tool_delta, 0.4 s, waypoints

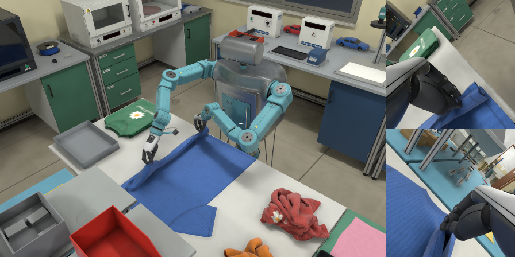R -252 1057 1146, -9 99 -14, -55 -17 -81, 0, tips 13 51 120, 20 41 122, 4 54 128. L -3 1142 1509, 0 100 0, 72 0 -70, 0, tips 15 -36 125, 22 -49 125, 4 -49 126. Base. Camera 1204, -3 60 80, 100 4 0

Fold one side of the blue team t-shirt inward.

R549503527496501497501t507526484i497482488m502482490 L500514508500500500500t506457476i496527484m501514492 B500500500
